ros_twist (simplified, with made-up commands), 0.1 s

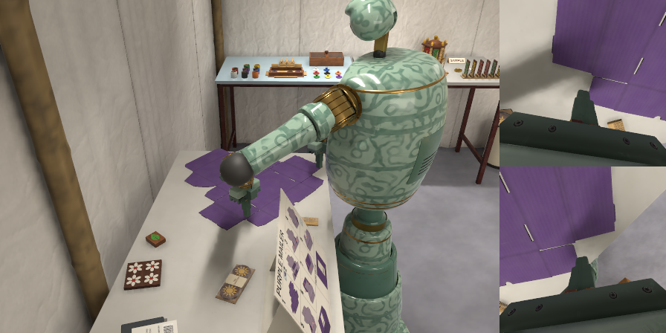R 309 -127 56, -6 1 -100, -1 -100 -1, 0. L 316 317 57, -6 0 -100, -2 -100 0, 0. Base. Camera -538 1195 982, 59 -62 -51, -74 -68 -3

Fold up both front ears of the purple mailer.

right_twist: {linear: {x: 0.000, y: 0.000, z: 0.000}, angular: {x: 0.00, y: 0.00, z: 0.00}}
right_gripper: {position: 0.000}
left_twist: {linear: {x: 0.000, y: 0.000, z: 0.000}, angular: {x: 0.00, y: 0.00, z: 0.00}}
left_gripper: {position: 0.000}
cmd_vel: {linear: {x: 0.000, y: 0.000}, angular: {z: 0.00}}
